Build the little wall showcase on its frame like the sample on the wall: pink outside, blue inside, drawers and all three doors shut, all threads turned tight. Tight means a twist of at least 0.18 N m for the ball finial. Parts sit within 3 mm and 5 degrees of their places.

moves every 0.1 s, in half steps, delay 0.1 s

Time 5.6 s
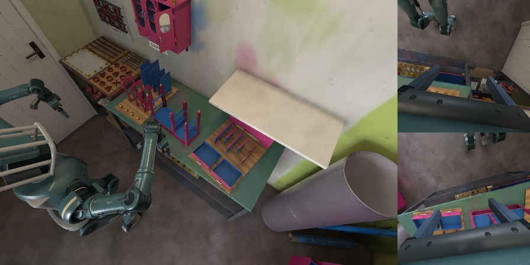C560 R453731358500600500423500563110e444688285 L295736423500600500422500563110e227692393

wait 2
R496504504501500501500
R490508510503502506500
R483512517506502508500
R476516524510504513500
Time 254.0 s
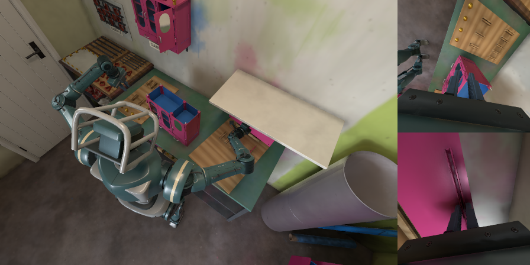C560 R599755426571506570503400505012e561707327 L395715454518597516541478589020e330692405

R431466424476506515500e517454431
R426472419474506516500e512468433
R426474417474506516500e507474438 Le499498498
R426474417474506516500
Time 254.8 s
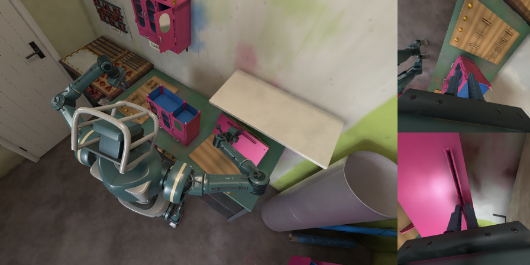C560 R568741391570549552530414541012e564687301 L395714454518597516541478589020e330692405

R429474420475512518500e491450491
R433472425479516521500
R440476435482520523500
R454480457487526525500
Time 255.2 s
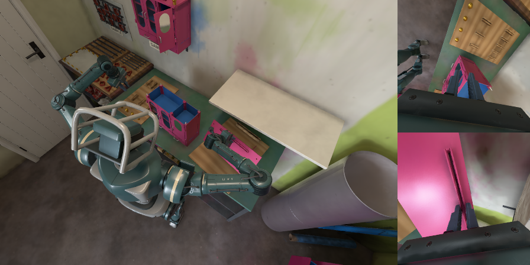C560 R553736375566567536546427551012e563680299 L395715454518597516541478589020e330692405

R467482475494530525500
R479484488499532522500
R485486496501532522500
R489486500503532521500
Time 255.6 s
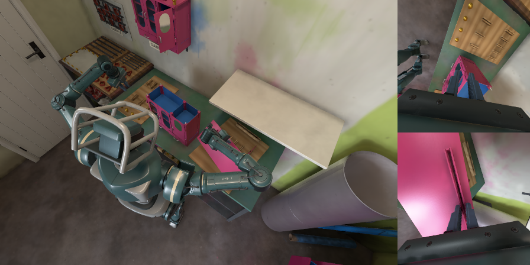C560 R547733370558579519569439540012e562675303 L395715454518597516541478589020e330692405

R490486502503532521500
R487488501503530521500
R487488501504530523500
R487486501504532523500
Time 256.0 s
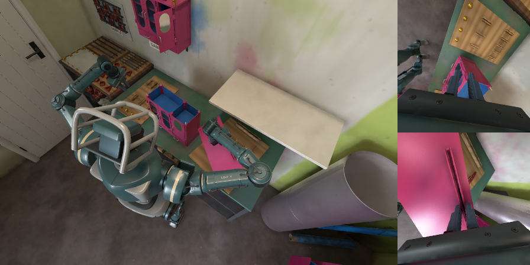C560 R545731370550586510583449523012e562674305 L395715454518597516541478589020e330692405

R488486503504532523500
R488486503503532521500
R486486502503532521500
R486486502504530523500
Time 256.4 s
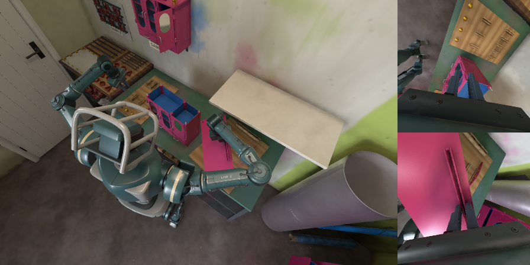C560 R543729371536593502593464500012e561673306 L395715454518597516541478589020e330692405

R486486504505530522500
R488486503505532522500
R486484504504532523500
R486484504504532523500
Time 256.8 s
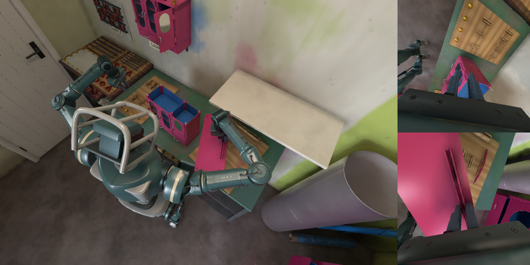C560 R540726371521598498595479477012e561674305 L395715454518597516541478589020e330692405

R486484504504530523500
R486488504504530523500
R486490504503532521500e500500491
R491494504502524514500
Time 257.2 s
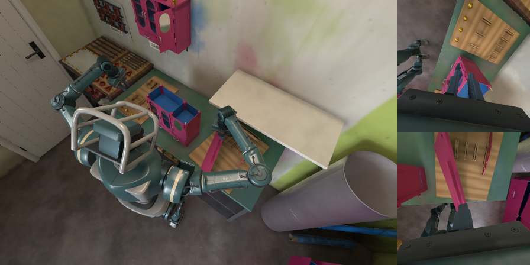C560 R537723372501600497588497452000e562674304 L395715454518597516541478589020e330692405

R496496502501510506500
hold
R500500500
R500510496500502500534
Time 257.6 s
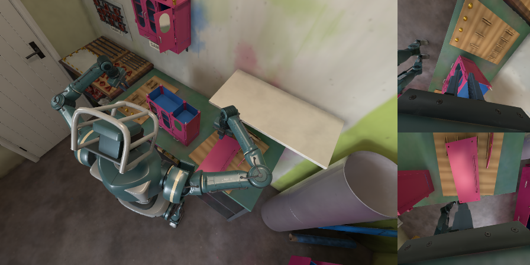C560 R536722373497600498584502445000e562674303 L395715454518597516541478589020e330692405

R499530487501508497500
R499554478500514496500
R500578471499518494500
R504592470499518494500
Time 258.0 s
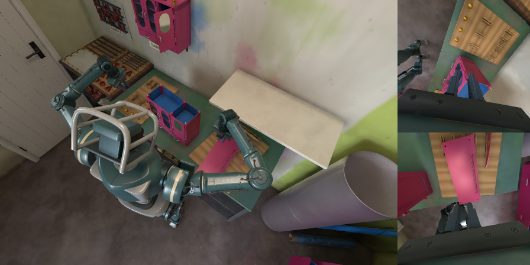C560 R536731369499600498579500439026e563680300 L395715454518597516541478589020e330692405

R510598474498514495500
R521600484497504497500
R535598500495490498500
R545596508497484497500e505534515
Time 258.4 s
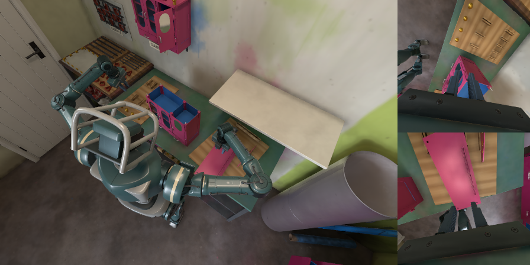C560 R538749365502600497574497433034e564685297 L395715454518597516541478589020e330692405

R548594509501486497500e504534505
R547596503507490497500e503534492
R547594501513496494500
R541594499514500496500
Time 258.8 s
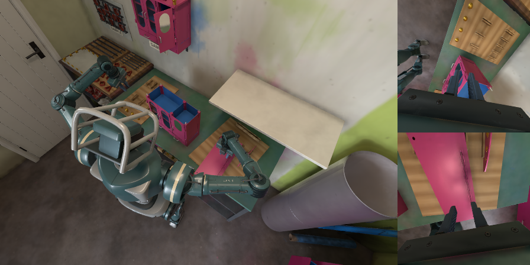C560 R548770366504600497581495441034e565692299 L395715454518597516541478589020e330692405

R535592500514500496500
R524580500510500498500
R513562501e499524512
R505538502e500516511
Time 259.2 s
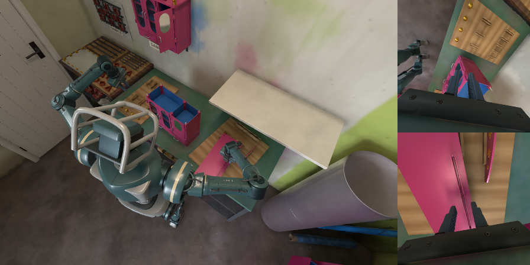C560 R556791366506600506581498441034e565699300 L395715454518597516541478589020e330692405

R501516502
hold
hold
hold
hold
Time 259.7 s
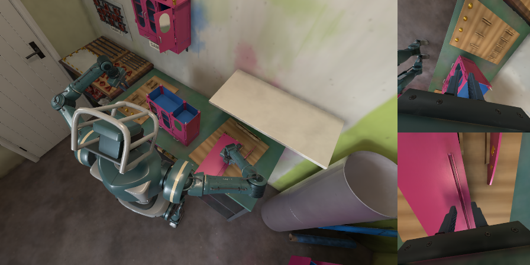C560 R556794366507600506581498441034e565699301 L395715454518597516541478589020e330692405

R497514499502502499500
R496526500
R497530499502500499500
R500524500
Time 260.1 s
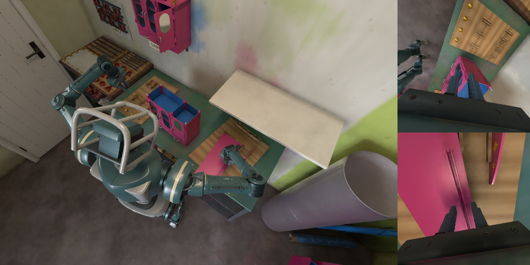C560 R556798366507600507580498440034e565700302 L395715454518597516541478589020e330692405

R500514500
hold
hold
R500500500500500500466
hold
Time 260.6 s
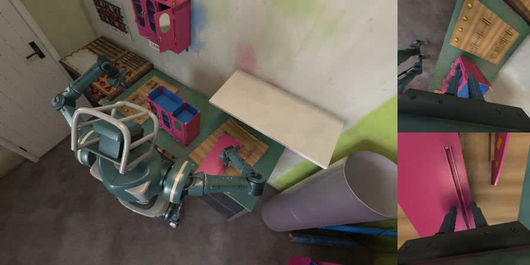C560 R556801366507599507580499440033e565701303 L395715454518597516541478589020e330692405

hold
hold
hold
hold
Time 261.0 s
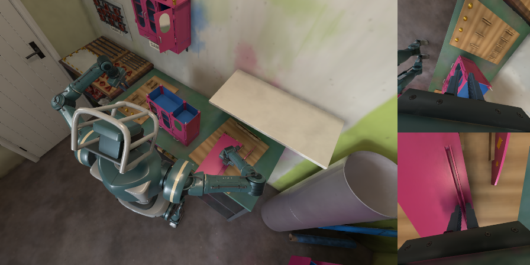C560 R556801366507599507580499440012e565701304 L395715454518597516541478589020e330692405

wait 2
R500476500
R500452500
R495428504502502499500
R491416500502504499500
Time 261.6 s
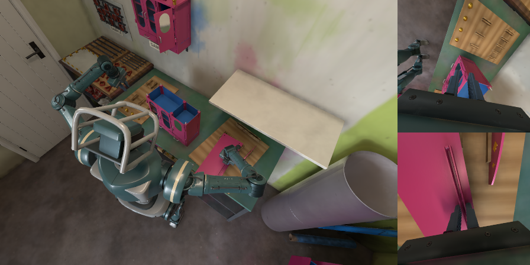C560 R556794366508599506580497440013e565699300 L395715454518597516541478589020e330692405

R480410500502510499500
R470410496502516499500
R458416495503522497500
R463438495500520496500
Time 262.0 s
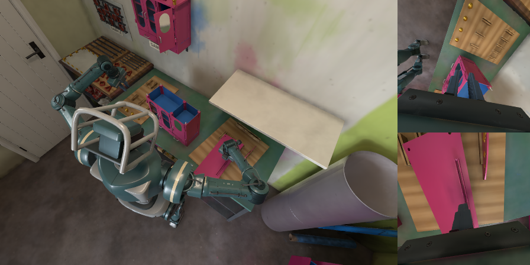C560 R552777366509599508576498435000e564697294 L395714454518597516541478589020e330692405

R479472496499512498500
hold
hold
hold
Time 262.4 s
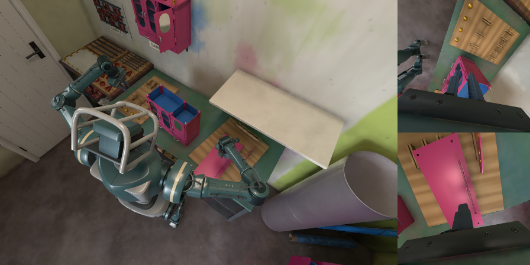C560 R547769365512599507569497428000e564696293 L395715454518597516541478589020e330692405

R506516499500496500534
R514534498501494502500
R524554496499490503500
R528566494499488503500
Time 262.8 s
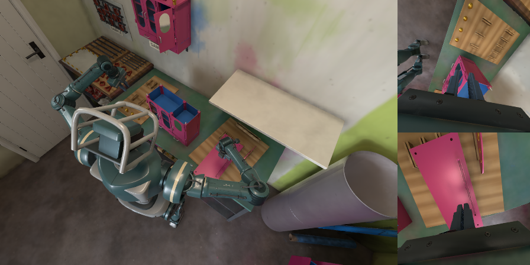C560 R549774365511599508571498430012e564697293 L395715454518597516541478589020e330692405

R524572496500488504500
R519570498501490502500
R512554501
R505538502
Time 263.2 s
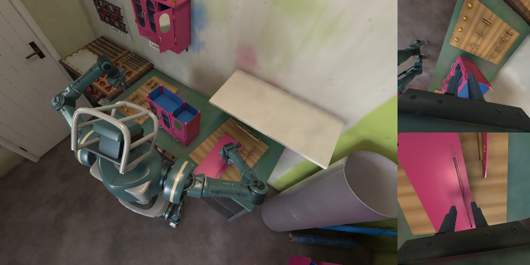C560 R553788364508599508576499435034e564699295 L395715454518597516541478589020e330692405

R501518502
R500506500
hold
hold
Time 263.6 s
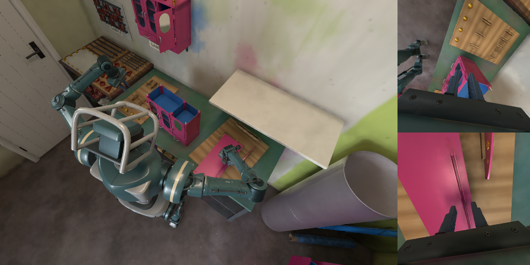C560 R554793364509599508577498436034e565701297 L395715454518597516541478589020e330692405

hold
R503516501499502503500
R505532502
R503538503499500503500
R503532501
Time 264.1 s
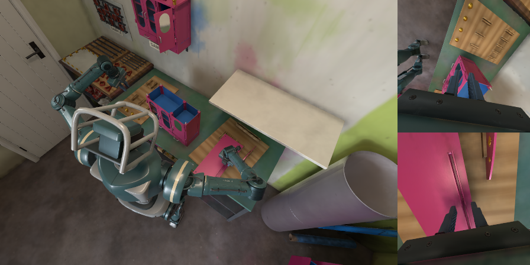C560 R555797365507599507576499435034e565701299 L395715454518597516541478589020e330692405

R502520499
hold
hold
R500500500500500500466
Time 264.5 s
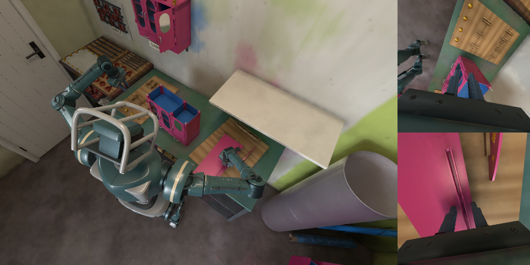C560 R555801365507599507576499435034e565703301 L395715454518597516541478589020e330692405

hold
hold
hold
hold
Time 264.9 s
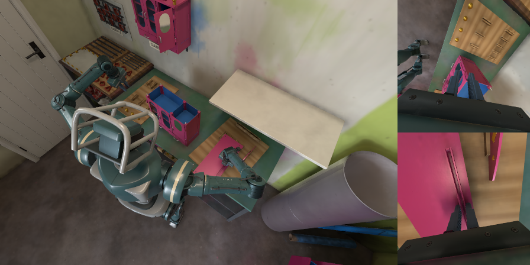C560 R555801365507599507576500435012e565703301 L395715454518597516541478589020e330692405

hold
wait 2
R500476500
R500452500e501480482
R495428504502502499500
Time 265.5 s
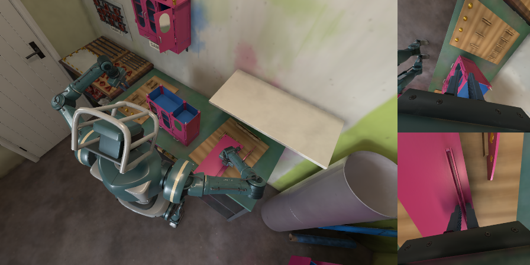C560 R555798365507600507576499435012e565702300 L395715454518597516541478589020e330692405

R489416500502506499500
R479410498502510499500
R471410498502514499500
R461420496501520497500
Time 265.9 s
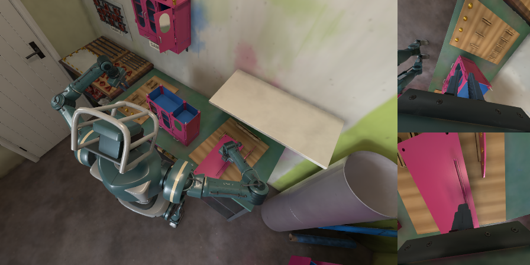C560 R551777365509599508572499430000e564697293 L395714454518597516541478589020e330692405

R472454497501514497500
R490486498
hold
R500502500500500500540
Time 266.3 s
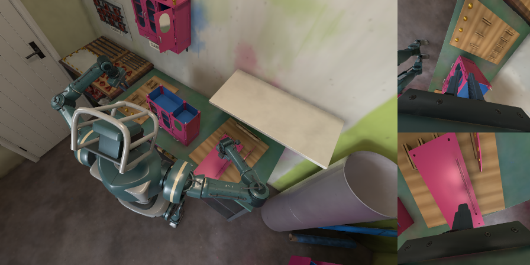C560 R547771364511599508567498426000e564697292 L395715454518597516541478589020e330692405

R502516505504496505540
R508538512507492510540
R515564504513488518540
R522580490518484525533
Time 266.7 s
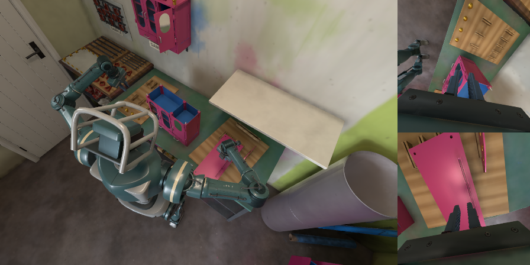C560 R549779366503599513571507430026e564698290 L395715454518597516541478589020e330692405

R535572475520482526500
R547550472523484522500
R536538484518490516500
R517538499510496507500
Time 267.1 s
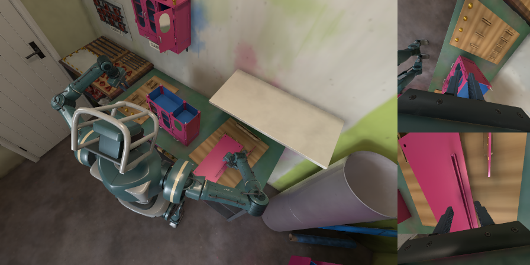C560 R557790361486596526575527439050e562699284 L395714454518597516541478589020e330692405

R502528505
R499512503
R500502500500500500500
hold
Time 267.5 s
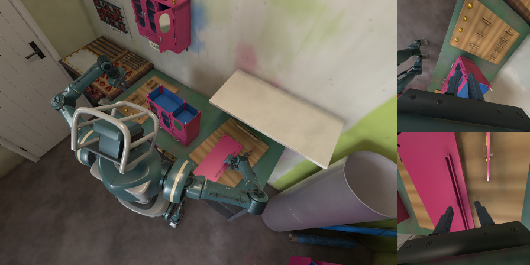C560 R557795362484595528575530441050e563700285 L395715454518597516541478589020e330692405

hold
R495514502498500501500
R491530504
R492534506498500501500
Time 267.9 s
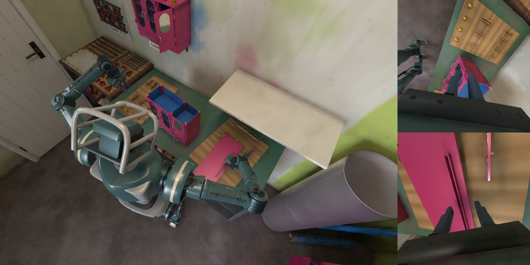C560 R557797362484595527575530441050e563700286 L395715454518597516541478589020e330692405

R494528507
R495516504
hold
R500500500
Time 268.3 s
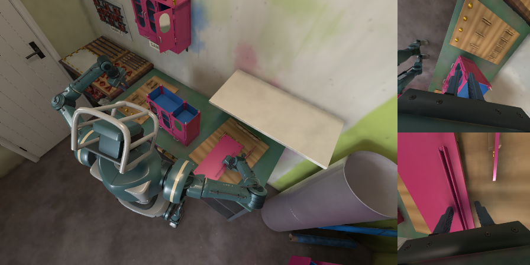C560 R556802363483595527575530441050e564702291 L395715454518597516541478589020e330692405

R500500500500500500460
R500500500500500500460
R500500500500500500460
R500500500500500500460
hold
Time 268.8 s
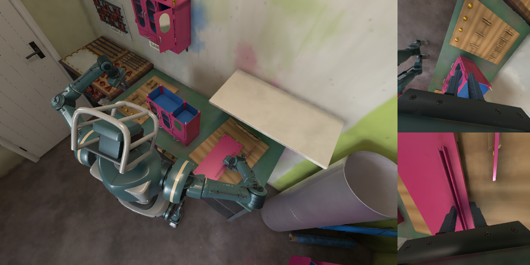C560 R556802363484595527575530441032e564702291 L395715454518597516541478589020e330692405

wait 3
R500490500
R500480500
R500472504
R499470503
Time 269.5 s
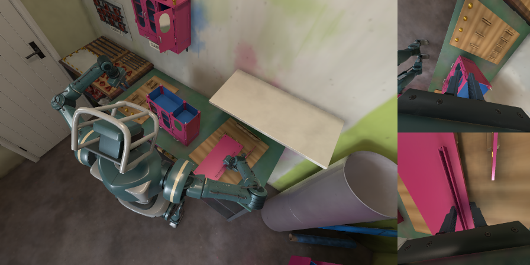C560 R556801363484595526575529440032e563702290 L395715454518597516541478589020e330692405

R500468500
R500474500
R499484503
R498492501
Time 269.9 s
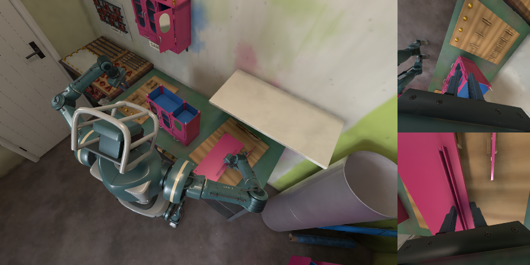C560 R556795363484595526575529440032e563701287 L395715454518597516541478589020e330692405

hold
R500496500503500503500
hold
hold
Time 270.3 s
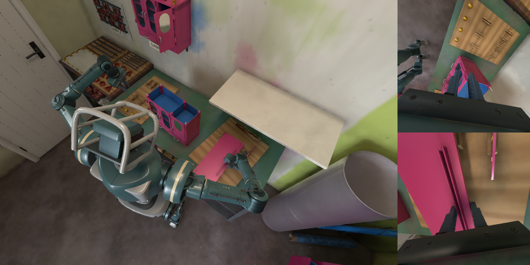C560 R556795363484595527575530441032e563700286 L395715454518597516541478589020e330692405

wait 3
R496498502
hold
R497496499502500504500
R497496499
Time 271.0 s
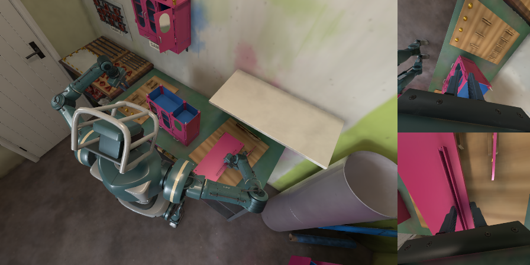C560 R556795363484595527575530441032e563700287 L395715454518597516541478589020e330692405

hold
R498494501
R498478501
R498462501
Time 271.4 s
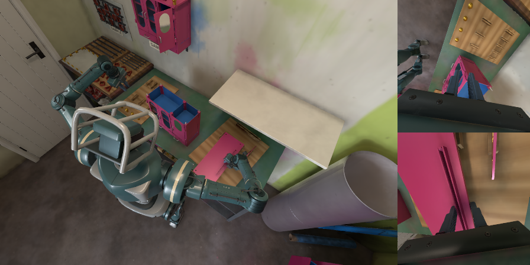C560 R555794363483595527575530441032e563700286 L395715454518597516541478589020e330692405

R496452502501502502500
R492446501501504502500
R488442503502506504500
R484442503498508505500
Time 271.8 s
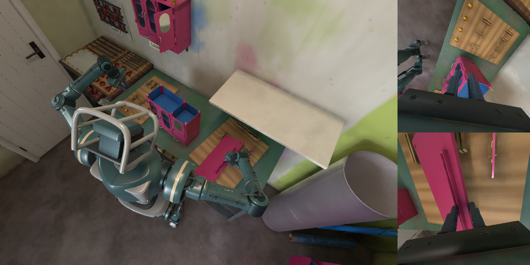C560 R554784364483595527573531439026e561699281 L395715454518597516541478589020e330692405

R477446504495512504500
R477458504495512502500
R488478503
R496494502
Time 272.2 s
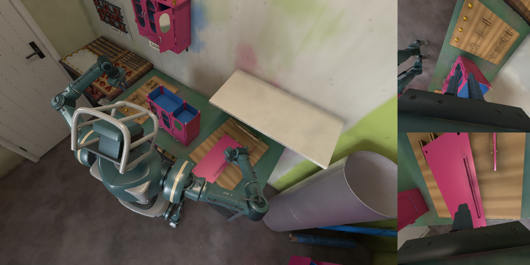C560 R550774365483595527568531433000e561698279 L395715454518597516541478589020e330692405

hold
R500500500500500500540
R507516497498496496540
R516540493496492491540
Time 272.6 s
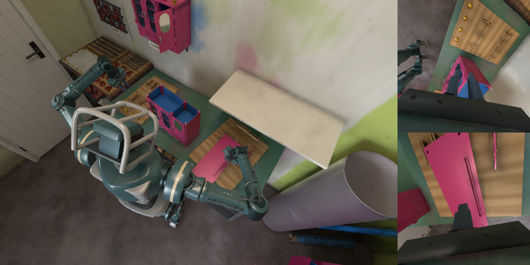C560 R550773365483595526568531433003e561698279 L395715454518597516541478589020e330692405

R520568487495490489540
R522584481499494492534
R515578484502496495500
R505558498
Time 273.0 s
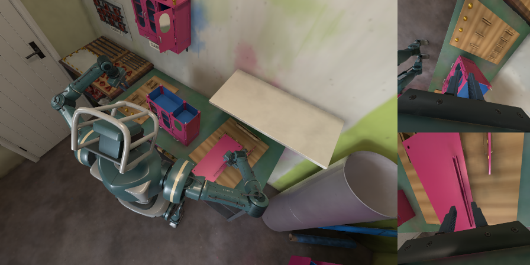C560 R554788362487596523573525436039e562699283 L395715454518597516541478589020e330692405

R499534503
R499512503502502499500
R500502500
hold
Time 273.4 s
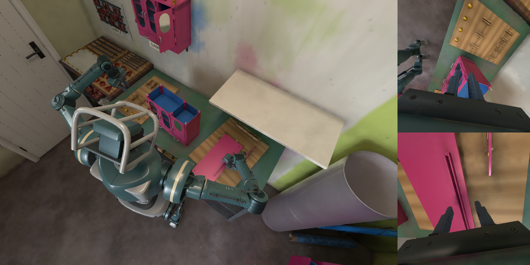C560 R555794362488596525573525437050e563701285 L395715454518597516541478589020e330692405

hold
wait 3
R503498501
hold
hold
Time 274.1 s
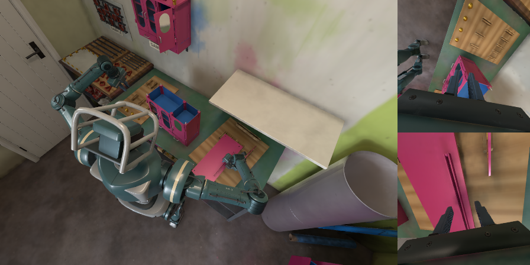C560 R555794362488596525573525437050e563701285 L395715454518597516541478589020e330692405

R497516503
R497532508498500501500
R496538511
R497532508
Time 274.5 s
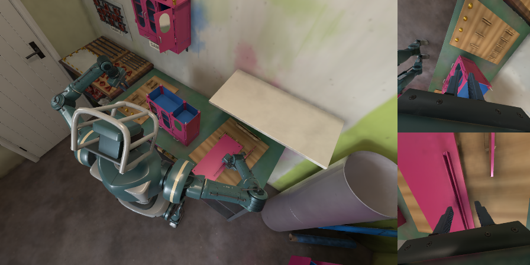C560 R555798363488596524573525436050e563702288 L395715454518597516541478589020e330692405

R497518503
R498506501
hold
R502500499500500500460
